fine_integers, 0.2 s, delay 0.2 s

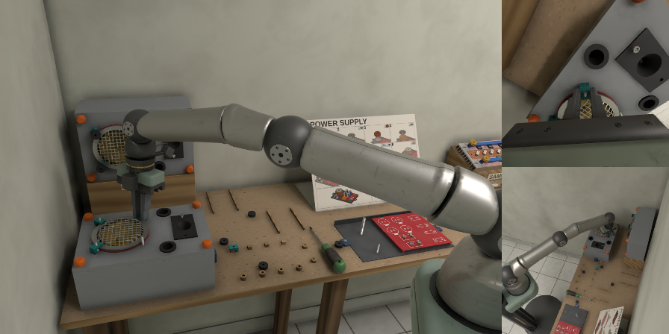R 775 -60 143, 2 12 -99, -98 20 0, 15. Base. Camera 295 597 670, 26 -85 -45, -95 -31 4
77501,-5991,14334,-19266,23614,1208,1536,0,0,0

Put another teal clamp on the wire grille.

77539,-5993,14344,-19252,23631,1200,3036,20,12,2
